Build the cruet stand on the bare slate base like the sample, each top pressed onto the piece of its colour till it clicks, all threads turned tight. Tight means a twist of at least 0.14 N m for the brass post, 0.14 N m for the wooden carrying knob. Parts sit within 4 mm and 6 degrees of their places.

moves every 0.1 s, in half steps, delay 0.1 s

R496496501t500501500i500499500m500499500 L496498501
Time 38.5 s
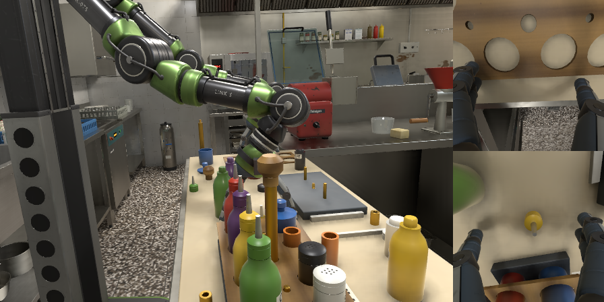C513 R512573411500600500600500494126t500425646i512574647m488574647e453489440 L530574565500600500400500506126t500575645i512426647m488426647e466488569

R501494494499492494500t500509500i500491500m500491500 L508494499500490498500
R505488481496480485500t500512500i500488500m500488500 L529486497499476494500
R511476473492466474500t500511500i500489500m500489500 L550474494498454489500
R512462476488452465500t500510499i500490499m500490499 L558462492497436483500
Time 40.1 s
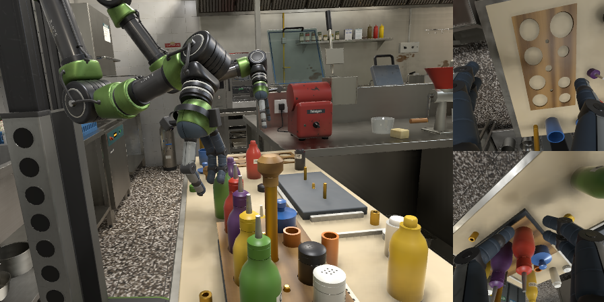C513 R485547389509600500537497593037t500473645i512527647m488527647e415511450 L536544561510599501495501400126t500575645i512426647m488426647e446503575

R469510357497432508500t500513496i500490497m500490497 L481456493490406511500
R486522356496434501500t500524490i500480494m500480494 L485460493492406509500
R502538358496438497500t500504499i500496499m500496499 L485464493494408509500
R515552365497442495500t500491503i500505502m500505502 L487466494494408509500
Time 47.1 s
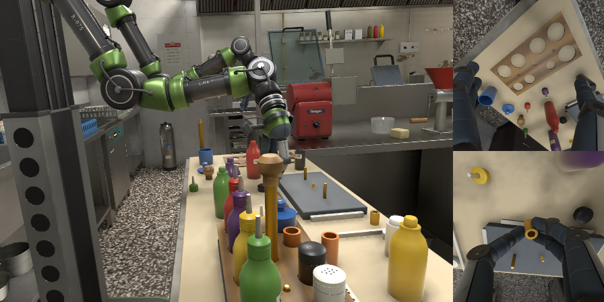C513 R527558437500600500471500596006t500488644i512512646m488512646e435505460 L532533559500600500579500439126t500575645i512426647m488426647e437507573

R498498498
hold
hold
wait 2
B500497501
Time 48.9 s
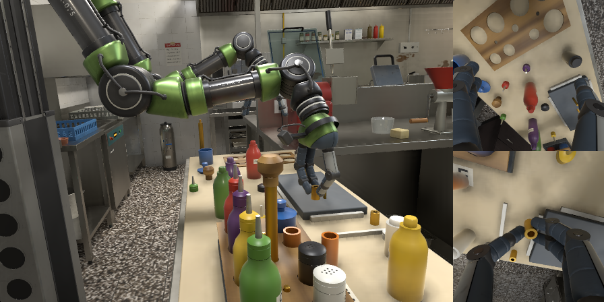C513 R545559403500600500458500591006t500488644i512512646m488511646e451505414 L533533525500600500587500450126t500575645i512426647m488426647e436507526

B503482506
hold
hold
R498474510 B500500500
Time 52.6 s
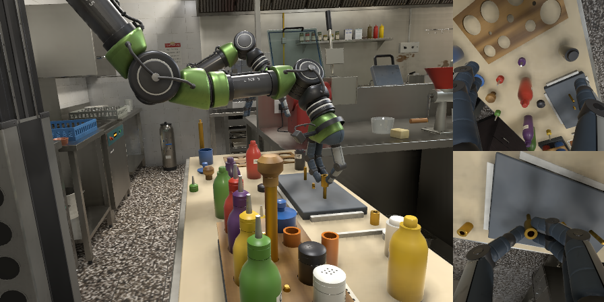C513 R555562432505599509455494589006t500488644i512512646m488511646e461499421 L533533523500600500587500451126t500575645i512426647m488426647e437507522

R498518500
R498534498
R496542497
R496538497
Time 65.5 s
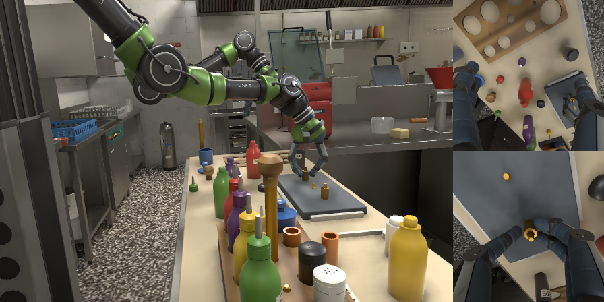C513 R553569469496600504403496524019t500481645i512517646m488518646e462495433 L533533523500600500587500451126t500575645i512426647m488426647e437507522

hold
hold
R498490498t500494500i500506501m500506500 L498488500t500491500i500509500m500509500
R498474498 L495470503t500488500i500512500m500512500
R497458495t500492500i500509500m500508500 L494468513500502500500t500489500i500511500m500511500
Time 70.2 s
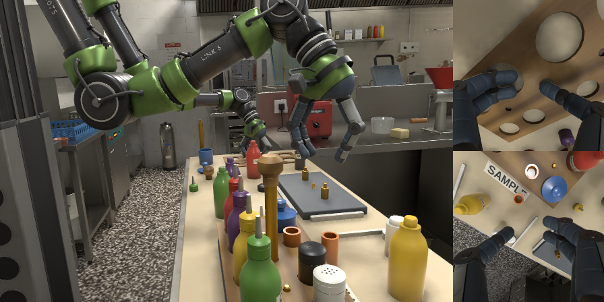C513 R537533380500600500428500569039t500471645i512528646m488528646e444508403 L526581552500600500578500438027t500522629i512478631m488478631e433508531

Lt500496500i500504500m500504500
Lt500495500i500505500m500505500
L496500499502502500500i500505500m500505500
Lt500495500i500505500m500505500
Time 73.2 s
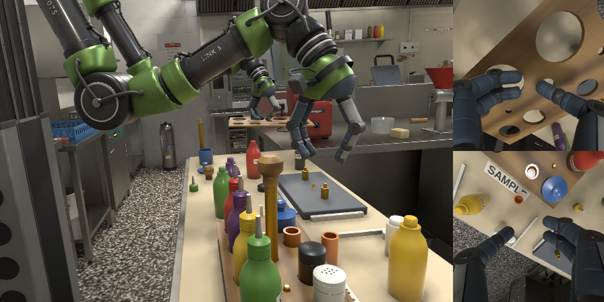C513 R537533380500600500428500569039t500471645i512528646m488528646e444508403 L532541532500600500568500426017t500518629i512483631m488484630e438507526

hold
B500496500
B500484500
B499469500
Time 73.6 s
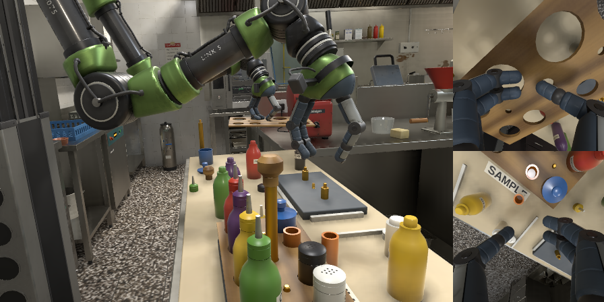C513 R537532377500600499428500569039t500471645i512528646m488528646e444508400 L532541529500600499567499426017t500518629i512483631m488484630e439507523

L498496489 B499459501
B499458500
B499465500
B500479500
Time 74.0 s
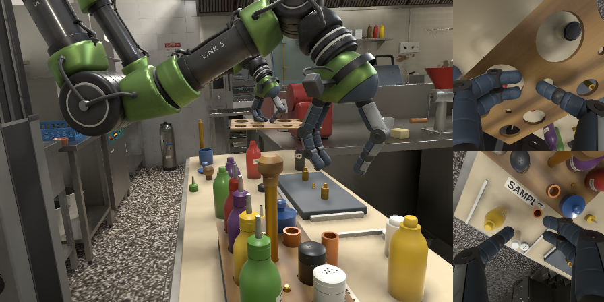C513 R539533358500600501428499569039t500471645i512528646m488528646e446508383 L534540510500600501567501426017t500518629i512483631m488484630e439507506

hold
hold
hold
hold
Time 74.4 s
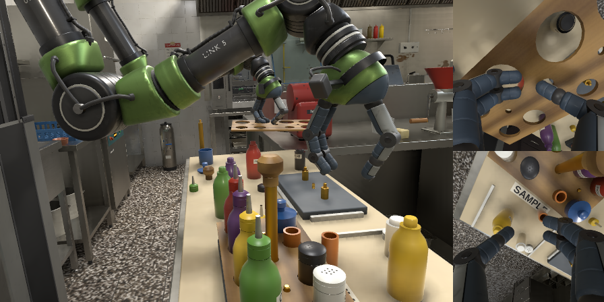C513 R539532361500600500428500569039t500471645i512528646m488528646e446508382 L534541513500600500568500426017t500518629i512483631m488484630e440507505

hold
R497504481
Lt500495497m500501500
hold
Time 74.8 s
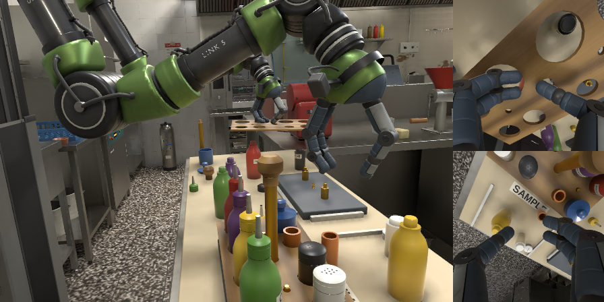C513 R539533358500600500428500569039t500471645i512528646m488528646e446508382 L534541510500600500567500426017t500518629i512483631m488484630e440507505

hold
hold
hold
hold
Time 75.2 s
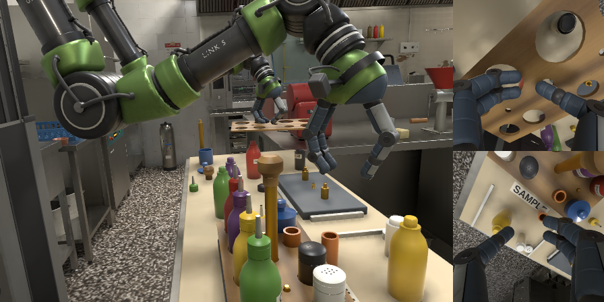C513 R539533359500600500428500569039t500471645i512528646m488528646e446508382 L534541512500600500568500426017t500517629i512483631m488483631e440507505

hold
L501480492500508500500
L508468489500516500500
L519466481500534498500
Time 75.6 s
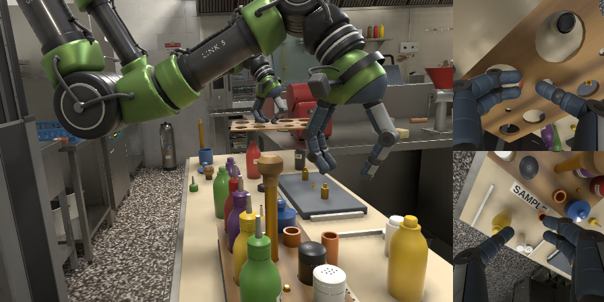C513 R539533359500600500428500569039t500471645i512528646m488528646e446508382 L534539510500600500565500424017t500517629i512483631m488483631e441506505

L529478472500548498500
L537492464500560500500
L541504458500566502500
L542512456500570502500
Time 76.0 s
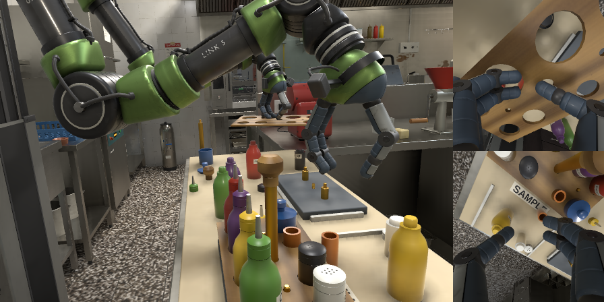C513 R539533359500600500428500569039t500471645i512528646m488528646e446508382 L540538505500600501536501407017t500517629i512483631m488483631e449502505

L542516454500572502500
L540518454498572502500
L538520454498572502500
L534522455498572502500
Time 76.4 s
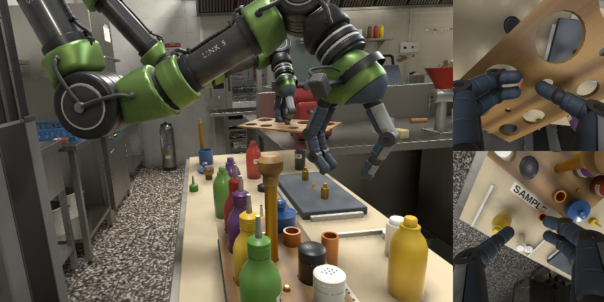C513 R539533359500600500428500569039t500471645i512528646m488528646e446508382 L547541498499600500498500400017t500517629i512483631m488483631e461494504

L530524456498572502500
L522526455498572500500
L516526454498572498500
L510526453499572496500
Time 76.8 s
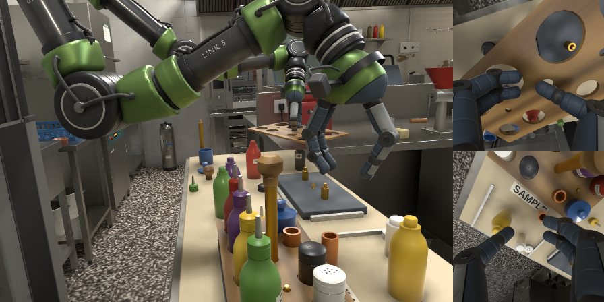C513 R539533359500600500428500569039t500471645i512528646m488528646e446509382 L551545492499600500464500407017t500517629i512483631m488483631e471484501

L504526454501572494500
L499526455501572492500
L495526455501572492500
L493524456502572490500
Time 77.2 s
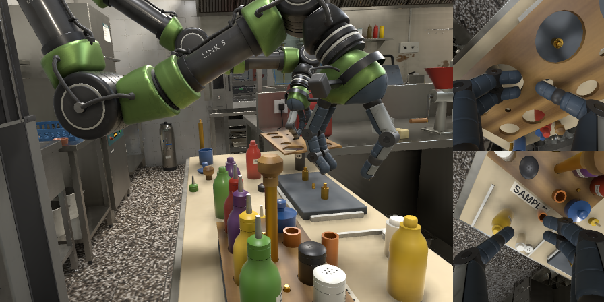C513 R539533359500600500428500569039t500471645i512528646m488528646e446509382 L552550484503600501427503431017t500517629i512483631m488483631e477477496

L491524456502572490500
L491520458502572490500
L489518458504572490500
L491514460504572490500
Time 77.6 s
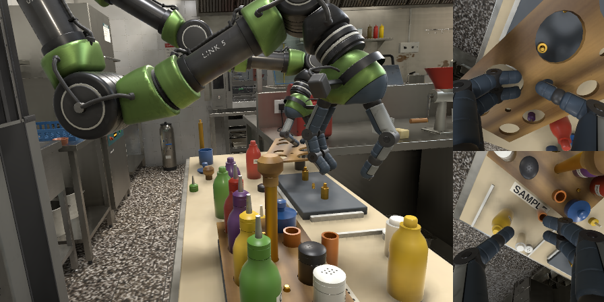C513 R539533359500600500428500569039t500471645i512528646m488528646e446509382 L552554477509600500407508464017t500517629i512483631m488483631e480474491

L491512460506572491500
L491508460505570493500
L490504462507570493500
L490498462507572495500
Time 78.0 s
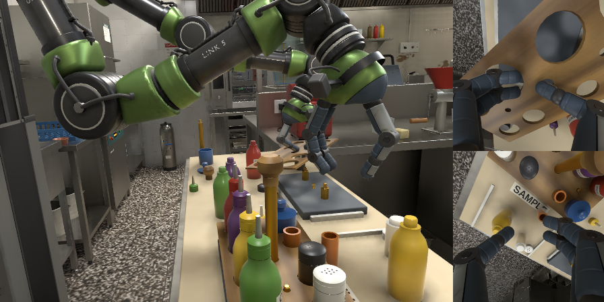C513 R539533359500600500428500569039t500471645i512528646m488528646e446509382 L551556471512599499401512498017t500517629i512483631m488483631e479473484

L490494462509572495500
L493488460508572499500
L493484460510572502500
L494476463510570504500
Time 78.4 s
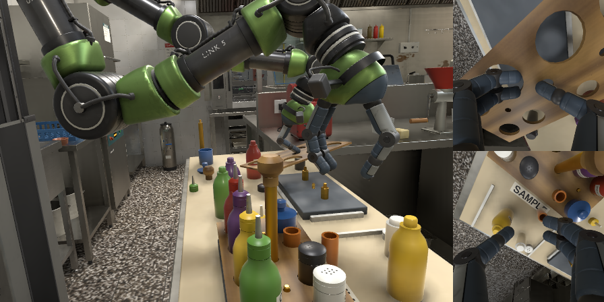C513 R539533359500600500428500569039t500471645i512528646m488528646e446509382 L551555465513599498408513537017t500517629i512483631m488483631e479472478

L494472463509570506500
L494468464507570507500
L496466465507572507500
L495466467507572507500
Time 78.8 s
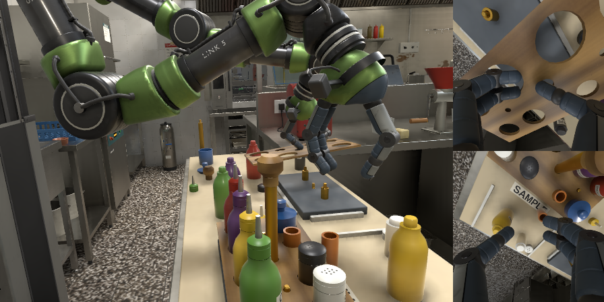C513 R539533359500600500428500569039t500471645i512528646m488528646e446509382 L551551458508600498432507573017t500517629i512483631m488483631e478471472

L495466471507572509500
L496468473507572509500
L498470477505570509500
L499476480505572507500
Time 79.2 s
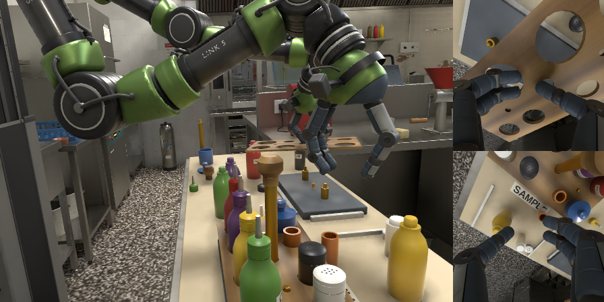C513 R539533359500600500428500569039t500471645i512528646m488528646e446509382 L551546453503600498460503592017t500517629i512483631m488483631e477471468

L499480484505572505500
L498486488503572505500
L500490490504572503500
L501494494504572503500
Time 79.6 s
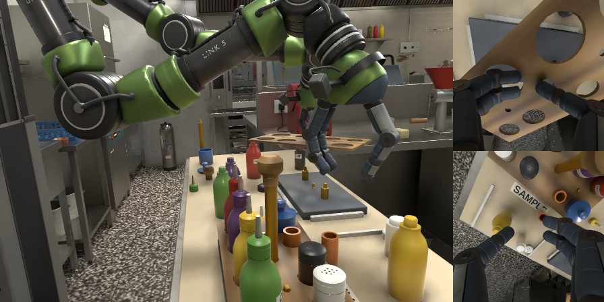C513 R539533359500600500428500569039t500471645i512528646m488528646e446509382 L552544451500600500504500600017t500517629i512483631m488483631e472476467

L501498496504572501500
L500502498502572500500
L500506500502572498500
L500514502502568498500
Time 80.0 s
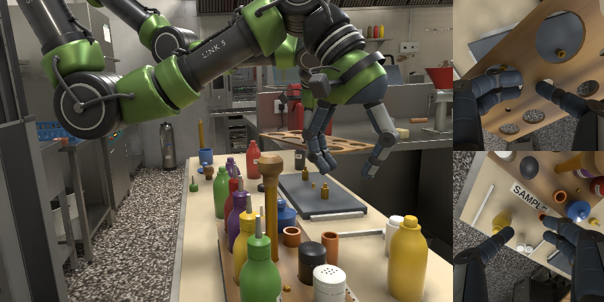C513 R539533359500600500428500569039t500471645i512528646m488528646e446508382 L552545450500600501542499591017t500517629i512483631m488483631e466483468

L499526504503560496500
L497540504500544498500
L497548504500528498500
L498538502
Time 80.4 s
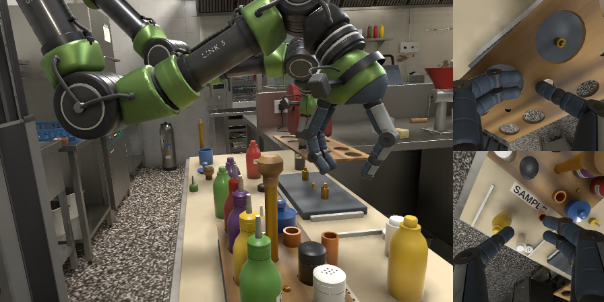C513 R539533359500600500428500569039t500471645i512528646m488528646e446508382 L552550450501600502561498579017t500517629i512483631m488483631e462489470

L498524502
hold
hold
hold
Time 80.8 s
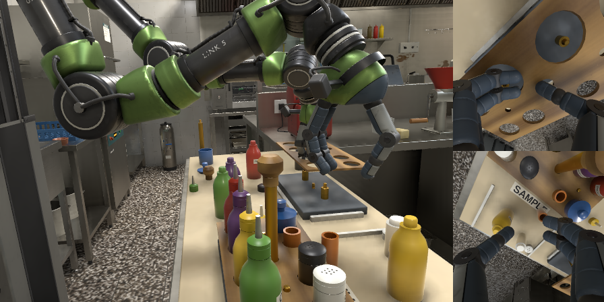C513 R539533359500600500428500569039t500471645i512528646m488528646e446508382 L553553450501600502563498577017t500517629i512483631m488483631e462489470

hold
hold
hold
L497496504
L497496506
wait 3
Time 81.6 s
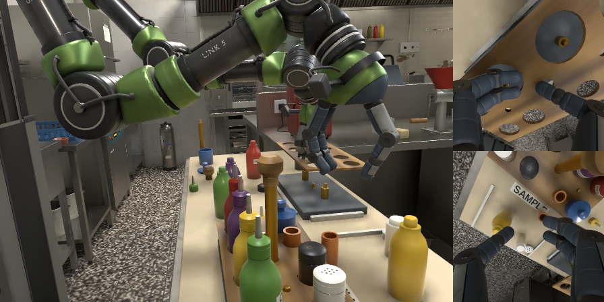C513 R539533359500600500428500569039t500471645i512528646m488528646e446508382 L553553450501600502563498578017t500517629i512483631m488483631e461489470

Lm500503499
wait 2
L489510492498502498500
L483524483497502495500
L477534478497502493500
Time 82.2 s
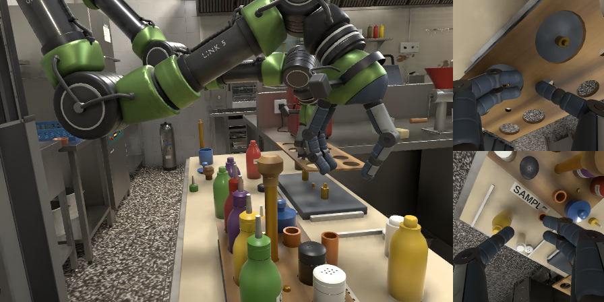C513 R539533359500600500428500569039t500471645i512528646m488528646e446508382 L552555449502600501564498577017t500517629i512483631m488483631e460490470

L479534480497500493500
L484534485
L491532492
L496528497
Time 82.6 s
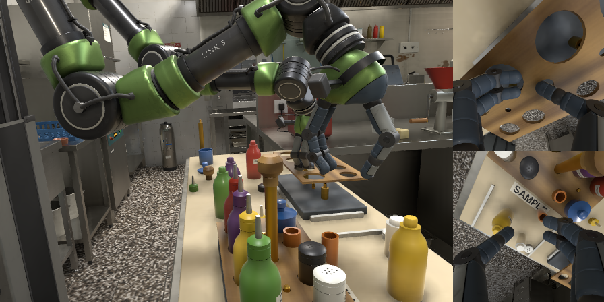C513 R539533359500600500428500569039t500471645i512528646m488528646e446508382 L549561446504600500564497577017t500517629i512483631m488483631e458491469

L498526502
hold
L495510503
hold
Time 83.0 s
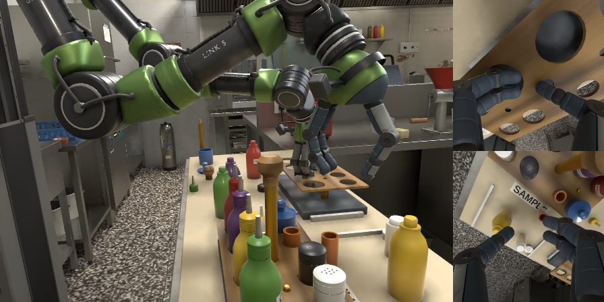C513 R539533359500600500428500569039t500471645i512528646m488528646e446508382 L550564446504600500564497577017t500517629i512483631m488483631e459491469

hold
hold
L498498502
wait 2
L498506502
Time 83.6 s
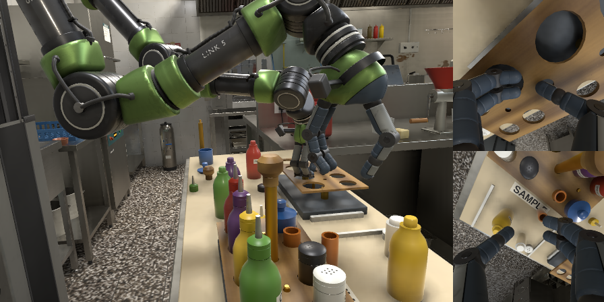C513 R539533359500600500428500569039t500471645i512528646m488528646e446508382 L549565446504600500564497577017t500517629i512483631m488483631e459491469

L497514504
L497520504
L498520502498500498500
L498518502
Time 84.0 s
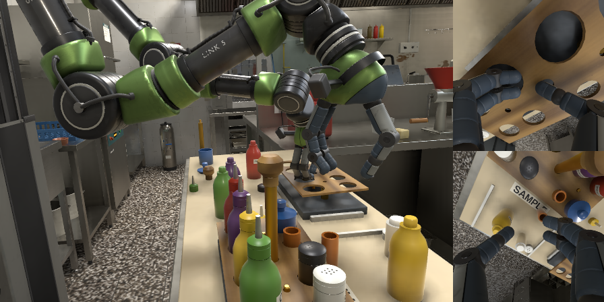C513 R539533359500600500428500569039t500471645i512528646m488528646e446508382 L550567446505600500563497577017t500517628i512483631m488483631e460490469

hold
L498508500500500500500t500497499m500504498
hold
Lt500498500
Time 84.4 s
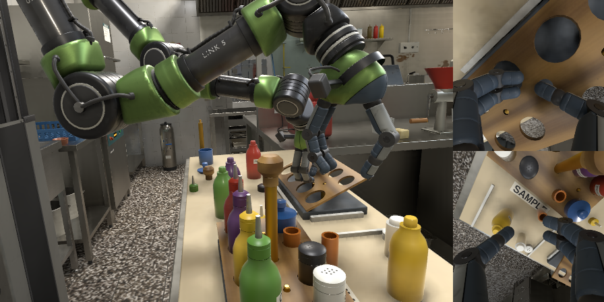C513 R539533359500600500428500569039t500471645i512528646m488528646e446508382 L550568447505600500563497577014t500516627i512486630m488483632e460490469

hold
L494500499
L496492499
L496482499
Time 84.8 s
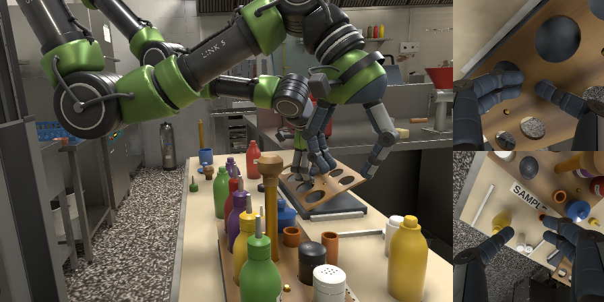C513 R539533359500600500428500569039t500471645i512528646m488528646e446508382 L550568447505600500563496577014t500516627i512486630m488483632e460490469

L496476499
L496474499
L496478499t500497499i500501500m500505497
Lm500504498
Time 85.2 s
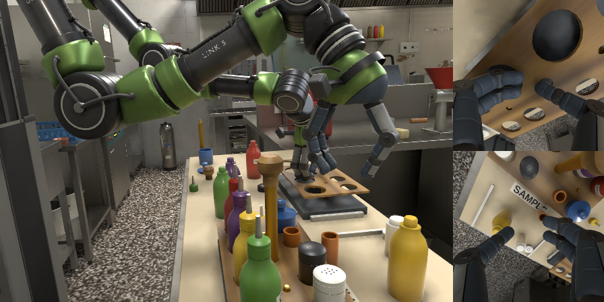C513 R539533359500600500428500569039t500471645i512528646m488528646e446508382 L550565446505600500563497577011t500515627i512486629m488486630e459491469

Lt500498500i500502500
Lt500500502i500502501m500501501
Lt500498502i500504501m500503501
Lt500497502i500504501
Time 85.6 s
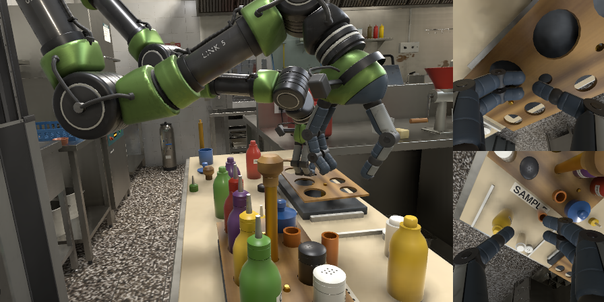C513 R539533359500600500428500569039t500471645i512528646m488528646e446508382 L550564446505600500563497577008t500513629i512488630m488488630e459491469

Lt500496501i500505500m500504501
Lt500495500i500505500m500504500
Lt500495500i500505500m500504500
L498500502502500500500t500508500i500491500m500492500
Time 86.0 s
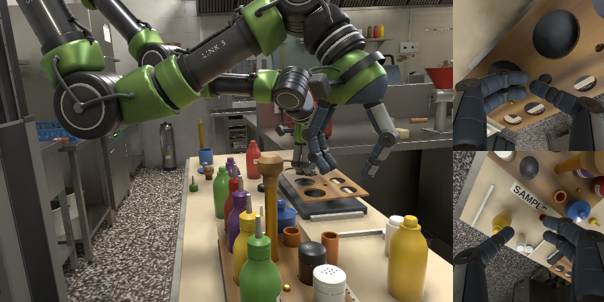C513 R539533359500600500428500569039t500471645i512528646m488528646e446508382 L549564446505600500563497577000t500508629i512494631m488493630e458491469

L498500500506498503500t500515500i500485500m500486500
L498500500510494504500t500514500i500485500
L498498500513492506500
L498498500511494506500
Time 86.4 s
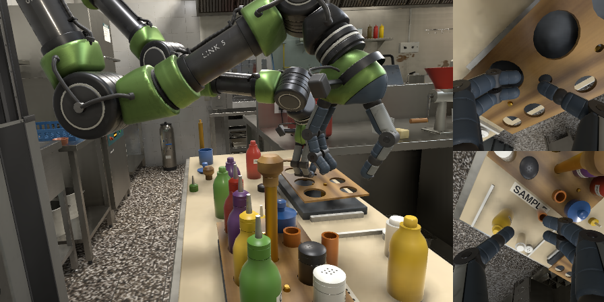C513 R539533359500600500428500569039t500471645i512528646m488528646e446508382 L550565446503600504562495579024t500522630i512480631m488480630e461488467

L496498499508496503500
L496502501
L495506503
L495508503
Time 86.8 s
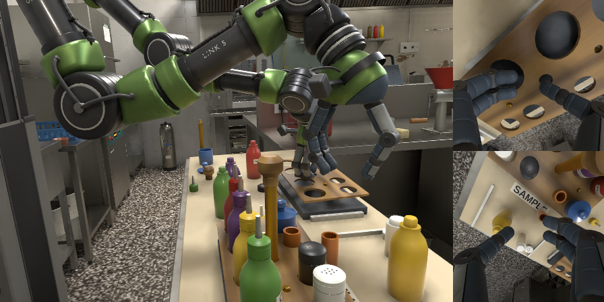C513 R539533359500600500428500569039t500471645i512528646m488528646e446508382 L550565446502600508560493579026t500522630i512479631m488479630e464485465

L497512504
L497510504
L497506504
hold
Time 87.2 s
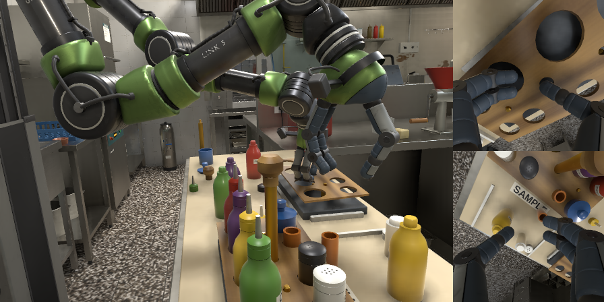C513 R539533359500600500428500569039t500471645i512528646m488528646e446508382 L550567446501600508560493579027t500522630i512479631m488479630e465484465

hold
Lt500495500i500505500m500505500
hold
Lt500495500i500505500
Lt500495500i500505500m500505500
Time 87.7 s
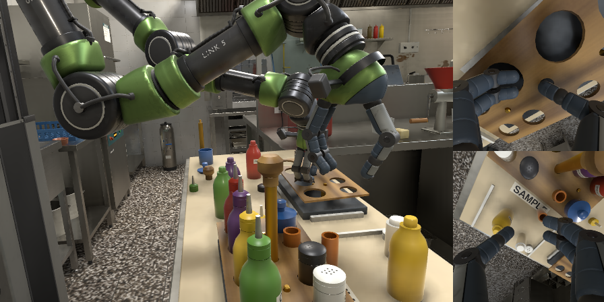C513 R539533359500600500428500569039t500471645i512528646m488528646e446508382 L550567446502600508560493579019t500519630i512482631m488482630e465484465

Lt500495500i500505500m500505500
Lt500499500i500501500m500501500
Lt500497497i500502498m500502498
Lt500495496i500503497m500503497
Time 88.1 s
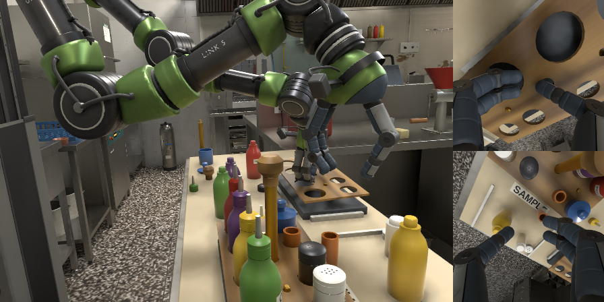C513 R539533359500600500428500569039t500471645i512528646m488528646e446508382 L549567446502600508560493579017t500517631i512484632m488483631e465484465

Lm500503498
hold
hold
L498498502500502502500
